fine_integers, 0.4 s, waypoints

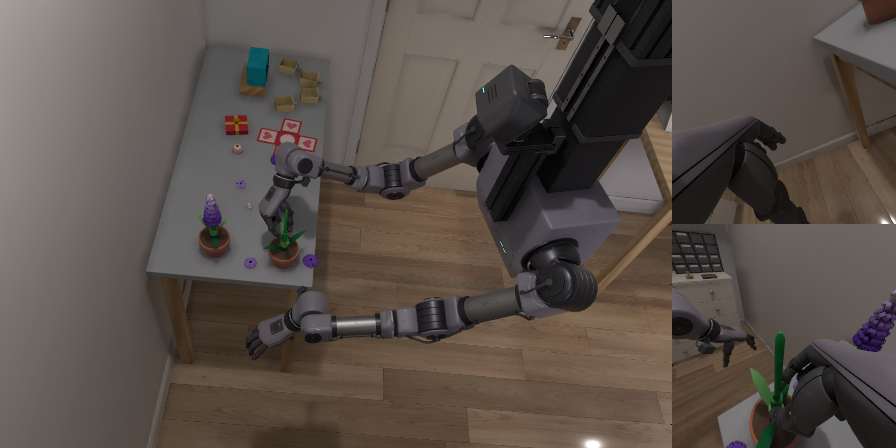R 552 -256 905, -29 40 -87, 92 37 -13, 11, tips 14 27 125, 22 62 126, 5 45 63, -12 43 56, -28 40 51. L 623 -3 734, 0 0 -100, -100 0 0, 96, tips 15 12 123, 26 -105 124, 5 -106 125, -16 -106 122, -40 -102 103. Base. Camera 766 695 2296, -22 -55 -80, -97 21 11
55166,-25624,90483,-15134,-21699,-2369,1097,1450,2726,12455,2175,6181,12576,500,4466,6325,-1179,4304,5596,-2764,3969,5104,62265,-252,73396,-22214,22213,0,9600,1502,1197,12309,2592,-10542,12444,500,-10619,12530,-1612,-10634,12168,-3972,-10202,10319,0,0,0

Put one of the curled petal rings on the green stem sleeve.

55549,-27773,93428,-15133,-21699,-2368,3542,1480,996,12458,2351,8080,12582,500,4340,7324,-1158,4074,6496,-2694,3742,5855,62261,-235,73395,-22210,22214,1,9600,1500,1195,12310,2592,-10540,12445,500,-10616,12531,-1612,-10633,12168,-3972,-10201,10319,8,-8,0
